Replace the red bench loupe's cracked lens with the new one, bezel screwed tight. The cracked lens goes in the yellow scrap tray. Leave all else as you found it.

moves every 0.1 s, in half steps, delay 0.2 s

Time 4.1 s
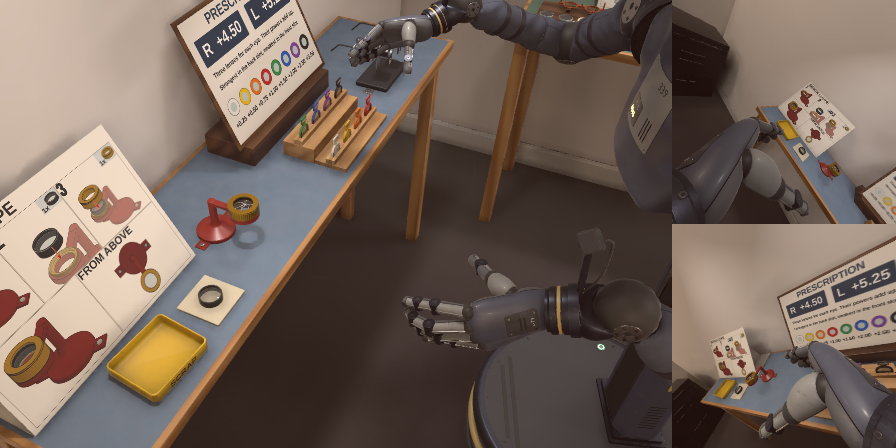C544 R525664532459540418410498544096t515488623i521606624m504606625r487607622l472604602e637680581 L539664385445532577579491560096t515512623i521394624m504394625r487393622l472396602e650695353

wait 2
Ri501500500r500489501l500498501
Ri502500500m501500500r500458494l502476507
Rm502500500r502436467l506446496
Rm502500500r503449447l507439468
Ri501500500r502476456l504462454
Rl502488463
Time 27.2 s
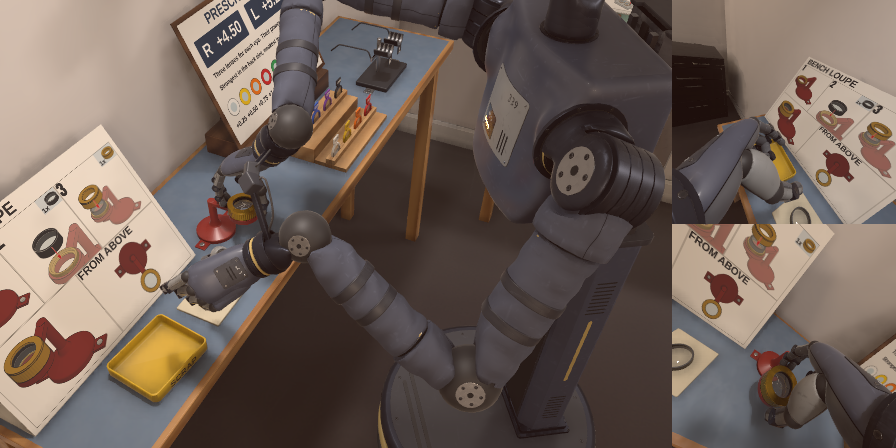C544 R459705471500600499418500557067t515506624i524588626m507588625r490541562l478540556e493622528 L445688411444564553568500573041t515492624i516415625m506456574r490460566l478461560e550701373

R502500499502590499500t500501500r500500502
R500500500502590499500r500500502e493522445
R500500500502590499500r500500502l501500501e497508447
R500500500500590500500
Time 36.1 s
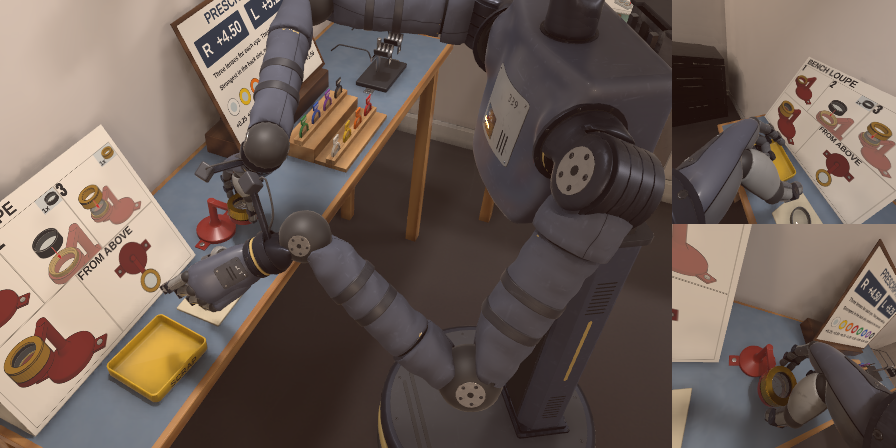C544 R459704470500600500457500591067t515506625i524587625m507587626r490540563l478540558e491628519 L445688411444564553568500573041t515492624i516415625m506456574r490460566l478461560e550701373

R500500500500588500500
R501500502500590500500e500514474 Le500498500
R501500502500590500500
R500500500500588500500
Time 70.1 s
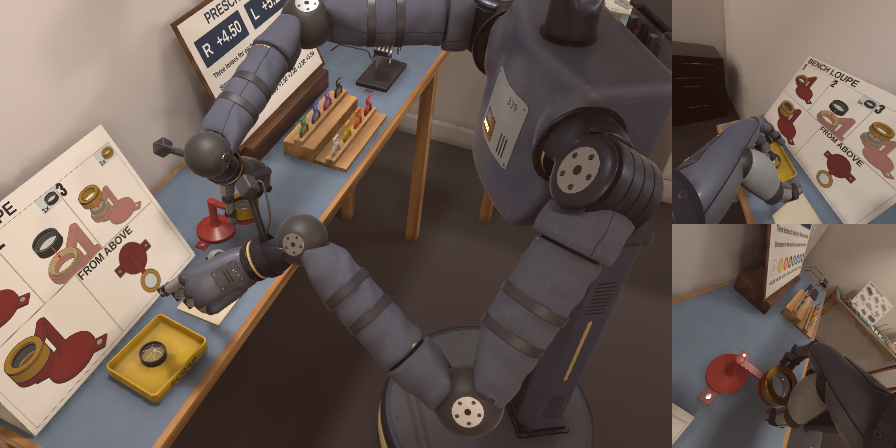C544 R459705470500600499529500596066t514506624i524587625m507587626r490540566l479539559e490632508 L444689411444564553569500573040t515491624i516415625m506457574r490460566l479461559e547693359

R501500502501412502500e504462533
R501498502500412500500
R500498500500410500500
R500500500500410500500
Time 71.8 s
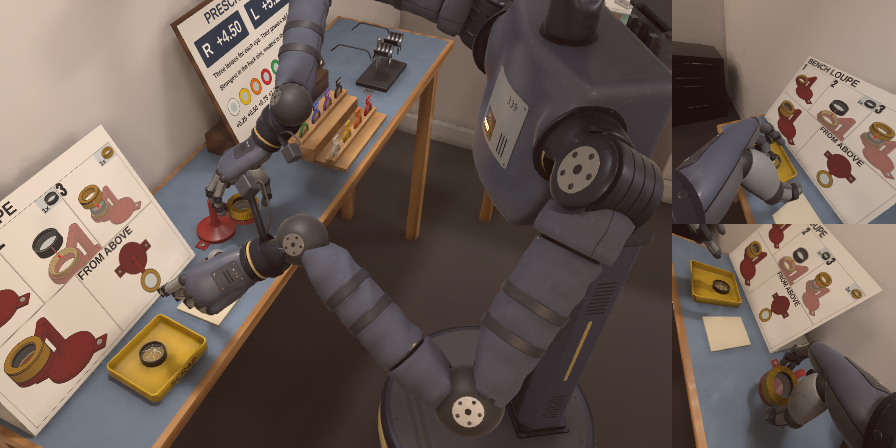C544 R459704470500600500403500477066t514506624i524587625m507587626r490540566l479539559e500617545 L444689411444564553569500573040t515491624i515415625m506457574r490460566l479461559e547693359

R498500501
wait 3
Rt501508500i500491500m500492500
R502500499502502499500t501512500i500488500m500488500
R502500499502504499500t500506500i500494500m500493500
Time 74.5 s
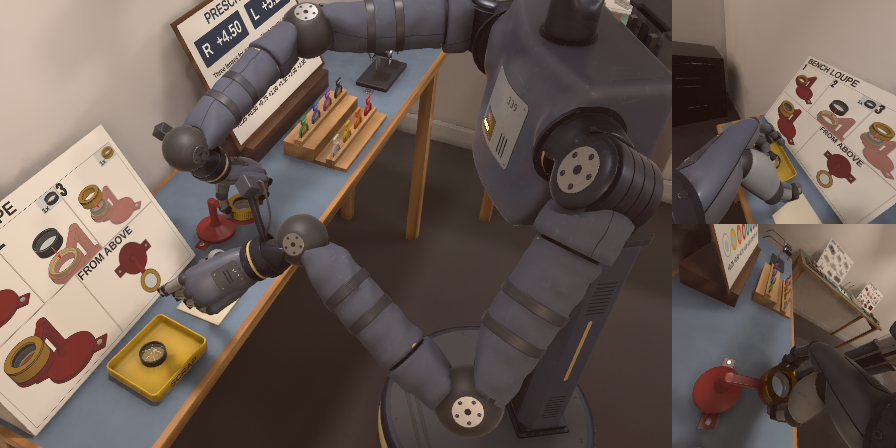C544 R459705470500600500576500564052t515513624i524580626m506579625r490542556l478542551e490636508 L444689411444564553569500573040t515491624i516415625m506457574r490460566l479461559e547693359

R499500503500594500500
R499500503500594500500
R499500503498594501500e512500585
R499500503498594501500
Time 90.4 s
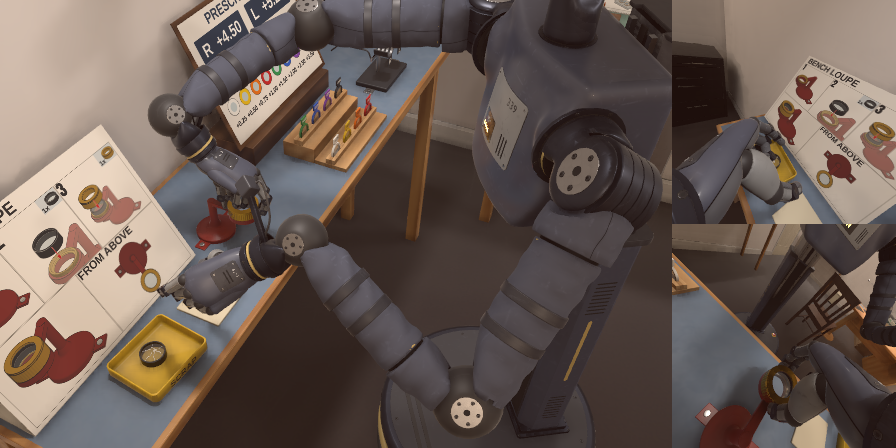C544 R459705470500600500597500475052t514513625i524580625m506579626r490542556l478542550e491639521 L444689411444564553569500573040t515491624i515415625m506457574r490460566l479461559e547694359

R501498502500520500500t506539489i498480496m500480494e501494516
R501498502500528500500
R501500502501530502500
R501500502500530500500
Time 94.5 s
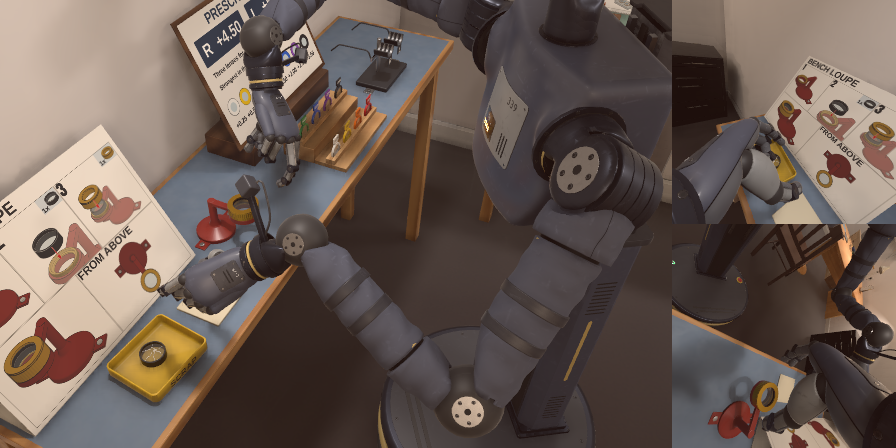C544 R472685478456589489567523429086t515496624i524597626m506597625r490540566l479539559e511626565 L444689411444564553569500573040t515491624i516415625m506457574r490460566l479461559e547693359

R537476521490500533500
R535478518491500530500
R529482515492500524500
R518488510495500515500
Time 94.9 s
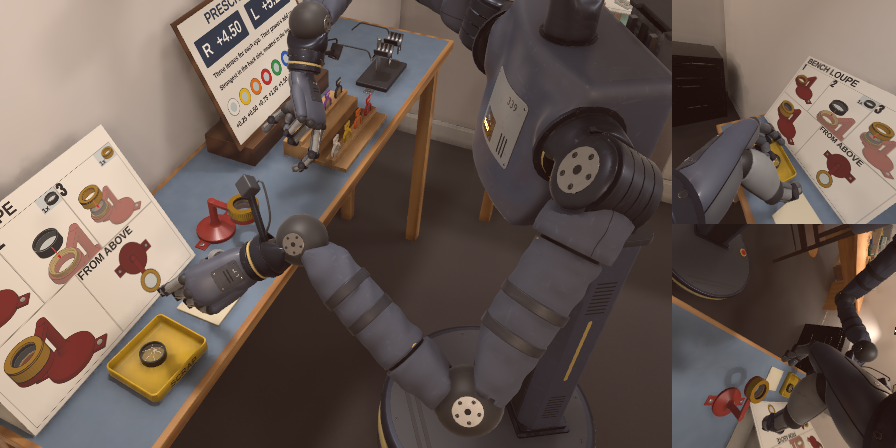C544 R480679483435574482560534427086t515496624i524597626m506597625r490540566l479539559e524626577 L444689411444564553569500573040t515491624i515415625m506457574r490460566l479461559e547693359

R507496503499500506500
hold
hold
R500500500
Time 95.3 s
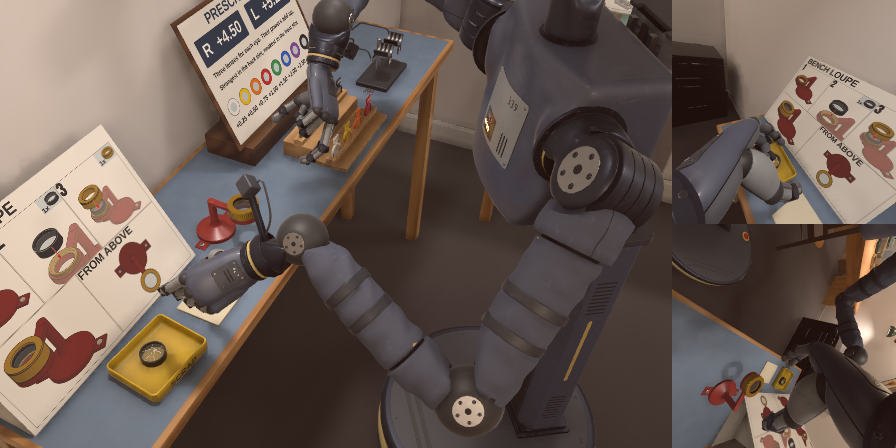C544 R483676484428567480556538426086t515496624i524597626m506597625r490540566l479539559e532628582 L444689411444564553569500573040t515491624i515415625m506457574r490460566l479461559e547693359

hold
hold
hold
hold
hold
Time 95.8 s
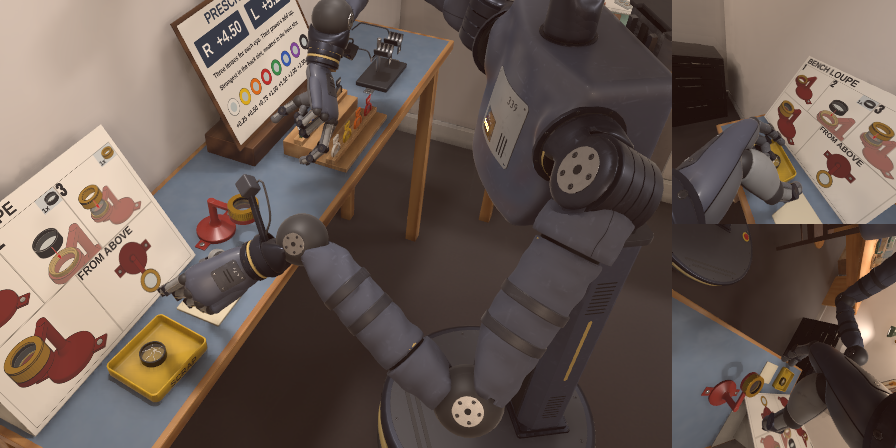C544 R483676484429567480556538426086t515496624i524597626m506597625r490540566l479539559e532628582 L444689411444564553569500573040t515491624i515415625m506457574r490460566l479461559e547693359

hold
hold
hold
hold
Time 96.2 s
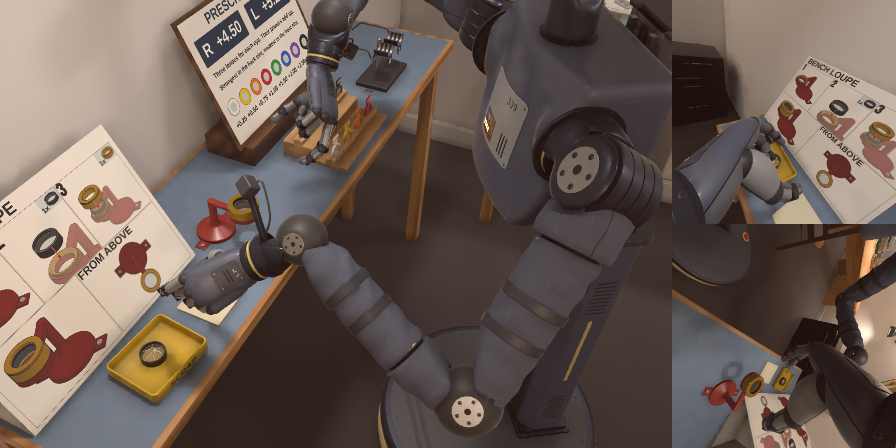C544 R483676484429567480556538426086t515496624i524597626m506597625r490540566l479539559e532628582 L444689411444564553569500573040t515491624i515415625m506457574r490460566l479461559e547693359

hold
hold
hold
hold
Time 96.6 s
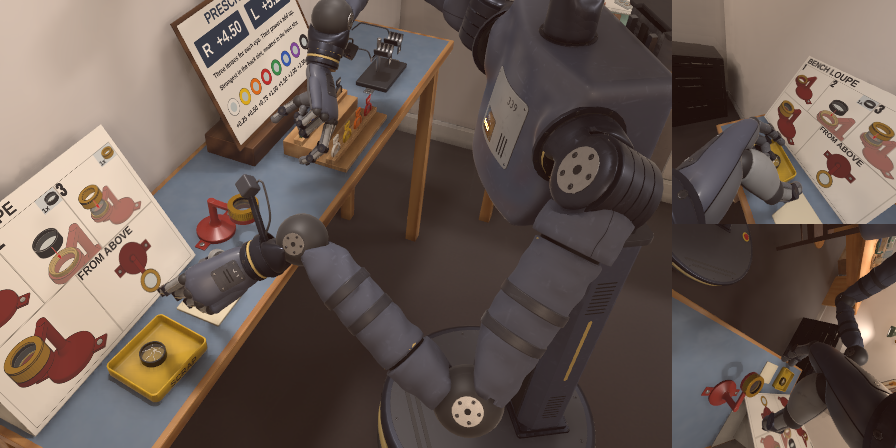C544 R483676484429567480556538426086t515496624i524597626m506597625r490540566l479539559e532628582 L444689411444564553569500573040t515491624i515415625m506457574r490460566l479461559e547693359

done
